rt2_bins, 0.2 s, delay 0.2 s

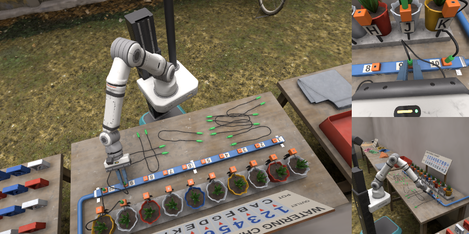R 471 -488 65, 70 -24 -67, -31 -95 0, 11. Base. Camera 802 -364 969, -45 26 -85, 56 83 -5

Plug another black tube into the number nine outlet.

0 128 128 128 128 127 128 198 128 128 128
